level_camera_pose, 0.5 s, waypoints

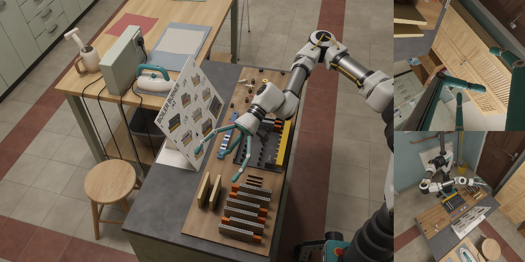R -6 937 684, -64 42 -65, -6 -87 -49, 133, tips 0 53 154, 72 41 200, -72 41 200. Base. Camera 1202, -6 74 67, 100 7 0
R498734421436542435494413451133t500500500i500500500m500500500 B500500500

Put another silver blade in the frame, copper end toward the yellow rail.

R504749421444559442488425435133i500500501m499500501
